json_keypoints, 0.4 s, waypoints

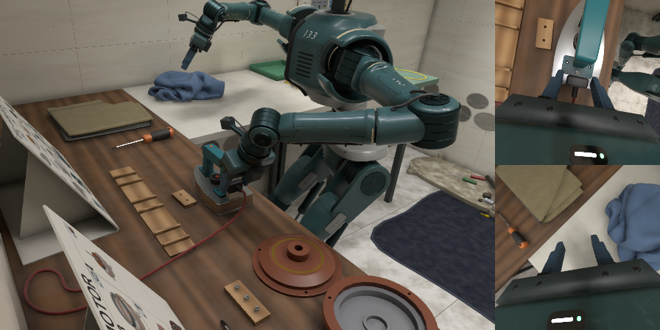R 448 -312 183, 49 -5 -87, -9 -100 0, 50. L 363 341 71, 20 -45 -87, -91 -41 0, 51. Base. Camera 494 1134 558, -17 -86 -48, -98 17 4
{"right": {"points": [388.8, -306.5, 287.6, 451.3, -277.6, 183.2, 444.8, -347.3, 183.5]}, "left": {"points": [339.1, 395.7, 175.4, 330.9, 327.0, 71.2, 395.5, 356.0, 71.1]}, "base": [0.0, 0.0, 0.000]}

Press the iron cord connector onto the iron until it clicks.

{"right": {"points": [388.9, -306.5, 287.5, 451.4, -277.6, 183.2, 444.9, -347.3, 183.5]}, "left": {"points": [339.6, 395.3, 280.0, 331.3, 325.8, 176.3, 395.9, 354.9, 175.8]}, "base": [0.0, 0.2, 0.000]}
